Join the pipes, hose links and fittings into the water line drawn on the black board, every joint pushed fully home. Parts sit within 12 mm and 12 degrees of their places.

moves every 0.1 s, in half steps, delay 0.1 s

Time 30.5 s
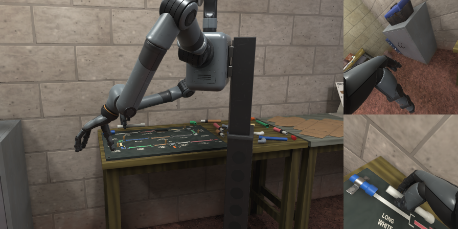C513 R426619690500600500471500596013t517531623i525560625m506560624r486543556e522559682 L433588503500600500599500488096t517513622i529394623m506393625r482393621e507472475

R491530471
R495524485499500502500
R499516496
R500508500
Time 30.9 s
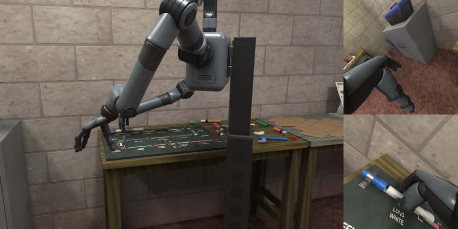C513 R424625684498600500471500596013t517531623i525560625m506560624r486543556e520560678 L433589503500600500599500488096t517513622i529394623m506393625r482393621e507472475

R502504501
hold
R500502500
hold
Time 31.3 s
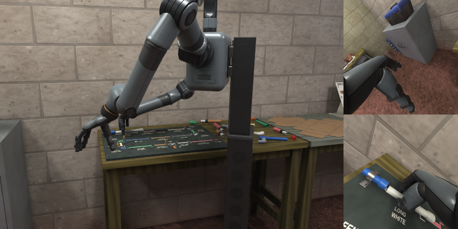C513 R424626684498600500471500596013t517531623i525560625m506560624r486543556e520560677 L433589503500600500599500488096t517513622i529394623m506393625r482393621e507472475

hold
R499498502499502502500
R497496501499502504500
R494496500
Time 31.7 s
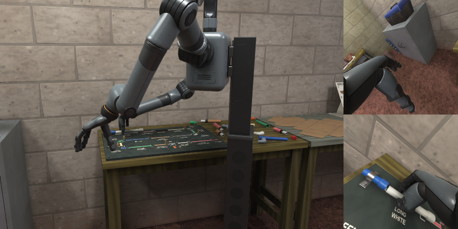C513 R424626684497600499472500596013t517531623i525560625m506560624r486543556e521561677 L433589503500600500599500488096t517513622i529394623m506393625r482393621e507472475

R490498499
R485498495
R483498494
R489500496
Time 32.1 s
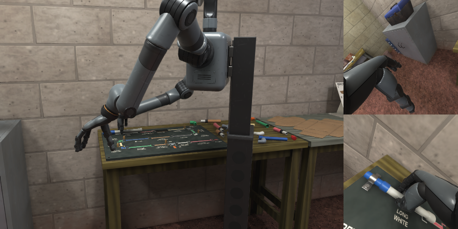C513 R421626684496600499472500596013t517531623i525560625m506560624r486543556e519560676 L433589503500600500599500488096t517513622i529394623m506393625r482393621e507472475

hold
hold
hold
R500498500
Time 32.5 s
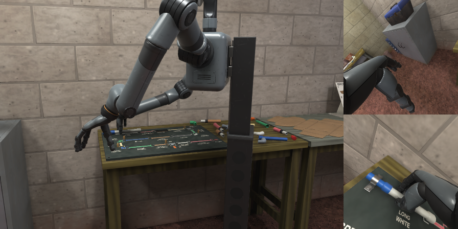C513 R420626683496600499472500596013t517531623i525560625m506560624r486543556e518560675 L433589503500600500599500488096t517513622i529394623m506393625r482393621e507472475

hold
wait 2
R494498498
R487498495
R485498495
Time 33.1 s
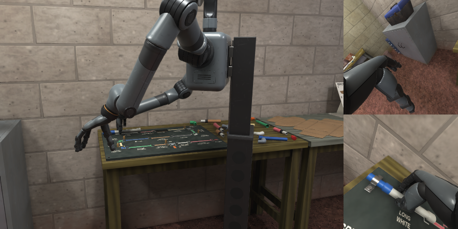C513 R419626683496600499472500596013t517531623i525560625m506560624r486543556e517560675 L433588503500600500599500488096t517513622i529394623m506393625r482393621e507472475

R489498496
R493498495
hold
hold
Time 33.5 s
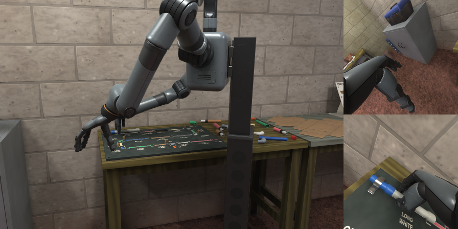C513 R418626683497600499472500596013t516531623i525560625m506561624r486543556e515559674 L433588503500600500599500488096t517513622i529394623m506393625r482393621e507472475

hold
R497498497t503523492i499486495m500490496e500496506
R501498498t501508498i500495499m500497499 L501500498
Rt500499500i500501500m500501500
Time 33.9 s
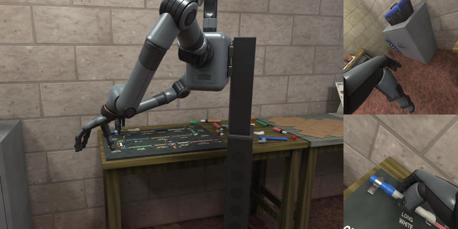C513 R418626683496600499472500596014t516531623i525560625m506561624r486543556e515559674 L433588503500600500599500488096t517513622i529394623m506393625r482393621e507472475

Rt500499500i500501500
Rt500499500i500501500m500501500
R502494501t500498500i500502500m500502500 L497500501
R508472503500496500500t500495499i501506499m500505499r500499502
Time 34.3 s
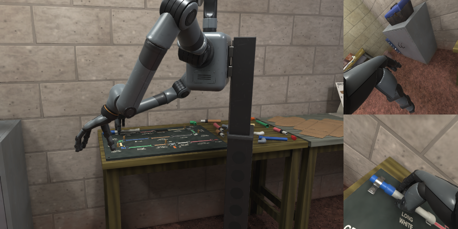C513 R418625683496600499472500596018t516528624i525563626m506563625r486543556e515559675 L433588503500600500599500488096t517513622i529394623m506393625r482393621e507472475

R519452507500490500500t500490500i501512499m500511500r500499505
R540450514500480500500t501487500i501515499m500515500r500499505
R558460521500470500500t501488500i501513500m500514500r500499505
R566476523500464500500m500508500r500499505
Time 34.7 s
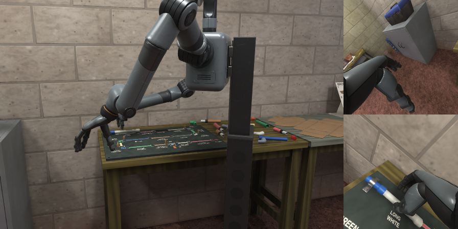C513 R424616684496600499461500592043t517517623i526577624m506576624r487542561e522559681 L433589503500600500599500488096t517513622i529394623m506393625r482393621e507472475

R566488523501462498500t500496500r500499505e586480562 L502500501
R567496521501462498500e581472558
R565500521501462498500
R565500521498462499500
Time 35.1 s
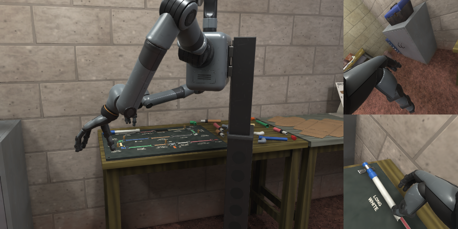C513 R439614690497600499436499577054t517511623i527582625m506582625r487541566e541555695 L433589503500600500599500488096t517513622i529394623m506393625r482393621e507472475

R567498521498464499500
R569500522500464500500
R567500521500462500500
R565502521501464498500
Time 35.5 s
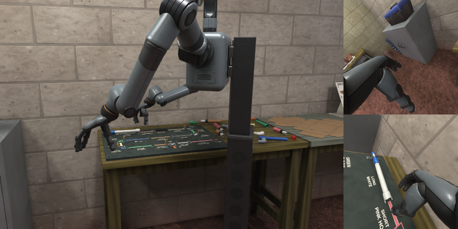C513 R453613694498600498417499555054t517511623i527582625m506582625r487541566e559546704 L433589503500600500599500488096t517513622i529394623m506393625r482393621e507472475

R565500521501464498500
R565502521500462500500e545418529
R565500521500462500500e538416524
R567500521498464499500e532420518
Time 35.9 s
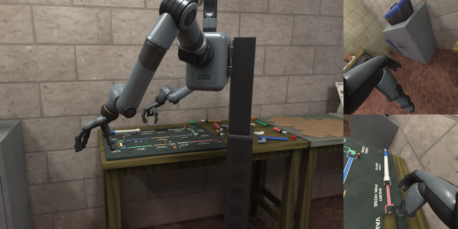C513 R468614699499600499404499529054t517511623i527582625m506582625r487541566e571530711 L433589503500600500599500488096t517513622i529394623m506393625r482393621e507472475

R567500521498464499500
R567500521500462500500
R565500521500462500500
R561502519500466500500
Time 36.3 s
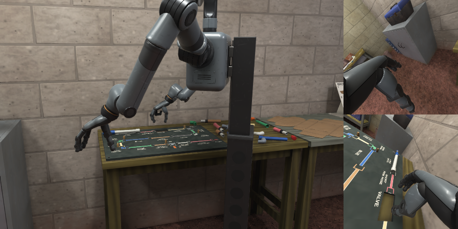C513 R482613704499600498400499501054t517511623i527582625m506582625r487541566e577513714 L433589503500600500599500488096t517513622i529394623m506393625r482393621e507472475

R551500518500472500500
R530500511499484497500
R509500503
R500500500500500500500
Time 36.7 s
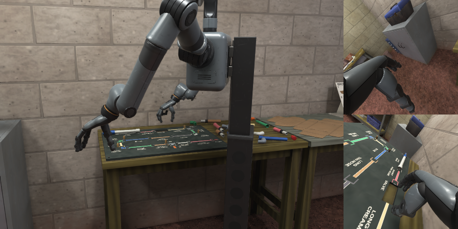C513 R491614707500600498401500483054t517511623i527582625m506582625r487541566e578504714 L433588503500600500599500488096t517513622i529394623m506393625r482393621e507472475

hold
hold
hold
B494500497
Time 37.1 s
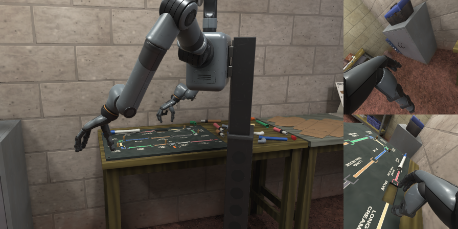C513 R491614707500600498401500484054t517511623i527582625m506582625r487541566e578504714 L433589503500600500599500488096t517513622i529394623m506393625r482393621e507472475

B483500491
B471500484
B460501478
B451501473
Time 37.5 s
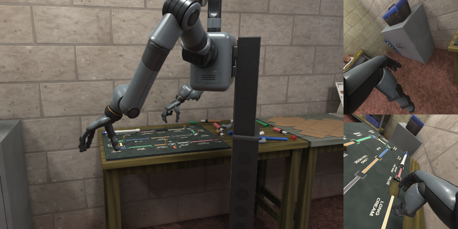C513 R502614706501600498401500487054t517511623i527582625m506582625r487541566e587504712 L438589505501600500599499485096t517513622i529394623m506393625r482393621e511472474

R509498499 L506496500 B444502470
B439502468
B437502467
B436502468
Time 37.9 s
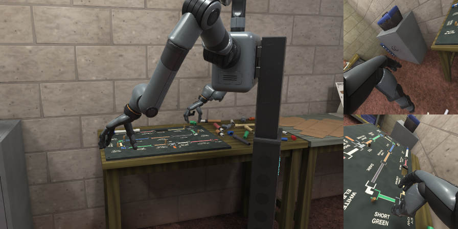C513 R539614703500600498400500496054t517511623i527582625m506582625r487541566e622504701 L456588509500600500597500476096t517513622i529394623m506393625r482393621e523472471

B438502469
B443502471
B451501475
B459501480
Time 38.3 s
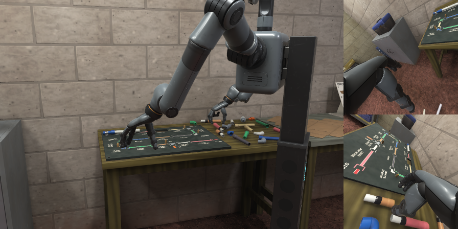C513 R577613696499600498400499506054t517511623i527582625m506582625r487541566e659504685 L474588510500600500594500467096t517513622i529394623m506393625r482393621e538472466

R493502502 B469501485
R493502502 L494502500 B481500490
B493500496
B504500493
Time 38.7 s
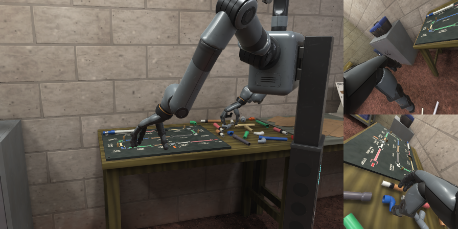C513 R592613691499600499401499510054t517511623i527582625m506582625r487541566e677504676 L483588510500600500593500463096t517513622i529394623m506393625r482393621e546472463

L494504504 B515500480
R497502503 B525499464
L495502507 B533499449
B539498440
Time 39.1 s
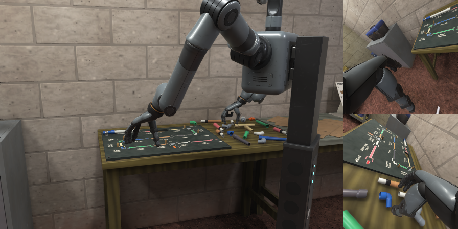C513 R595613697499600499401500517054t517511623i527582625m506582625r487541566e678504676 L472588524500600500590500456096t517513622i529394623m506393625r482393621e536472470

R501502504 B545497433
L499500504 B549497428
L499500504 B550497428
B549497429
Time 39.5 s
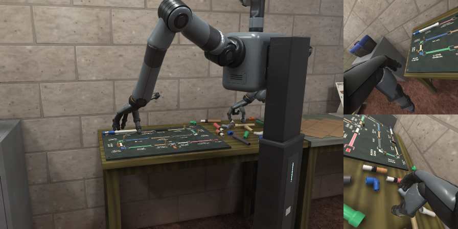C513 R607613712499600499407500537054t517511623i527582625m506582625r487541566e685504674 L452589568500600500579500439096t517513622i529394623m506393625r482393621e504473501

R503500499 B547497431
B542497439
B535498449
L504498495 B528498461
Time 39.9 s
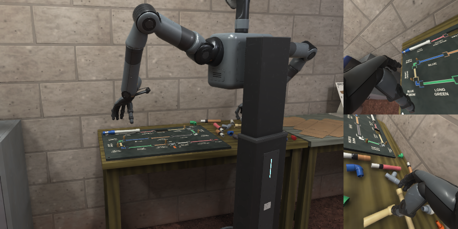C513 R622614724499600499416500555054t517511623i527582625m506582625r487541566e690504670 L441589615500600500565500424096t517513622i529394623m506393625r482393621e478473539

R499498496 B519499474
L500498494 B509499489
L501498492
R499496496
